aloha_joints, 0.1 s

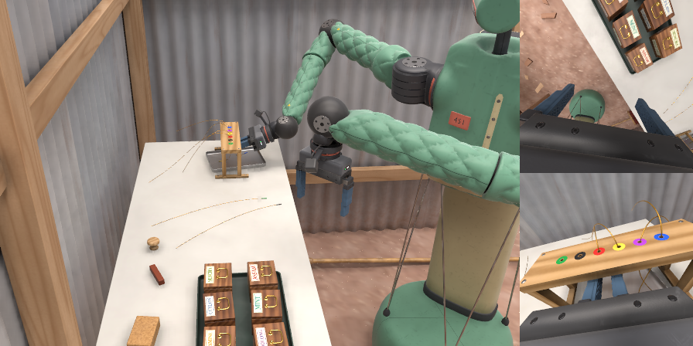R joints 81 122 -116 135 -15 -57 111, 389 -766 875, 66 -67 -34, -71 -70 -1, 16. L joints 94 15 -80 88 -87 101 -107, 783 -114 1092, 0 0 -100, 0 -100 0, 110. Torso joints 616. Camera 1665 442 1740, -67 -56 -49, -65 76 0
[1.637, 0.266, -1.397, 1.536, -1.516, 1.760, -1.861, 1.00, 1.418, 2.122, -2.033, 2.349, -0.270, -1.000, 1.930, 0.15, 0.616]

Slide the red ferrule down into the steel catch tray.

[1.637, 0.266, -1.397, 1.535, -1.516, 1.760, -1.862, 1.00, 1.416, 2.123, -2.032, 2.349, -0.269, -0.998, 1.930, 0.12, 0.616]
